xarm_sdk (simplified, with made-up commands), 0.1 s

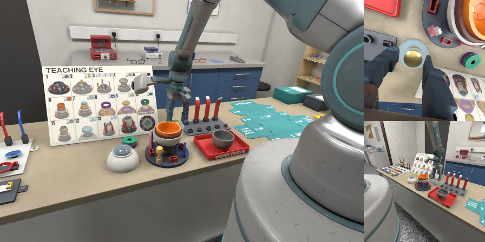R 640 34 75, -1 10 -99, 2 99 10, 56. Base. Camera -77 342 481, 79 -40 -46, -41 -91 8
arm.set_servo_cartesian([640.0, 33.6, 74.6, 174.1, -0.5, 178.7])
arm.set_gripper_position(525)
base.move(0.0, 0.0, 0.0)

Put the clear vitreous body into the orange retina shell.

arm.set_servo_cartesian([639.7, 31.7, 67.2, 174.1, -0.4, 178.8])
base.move(0.2, -0.2, 0.0)
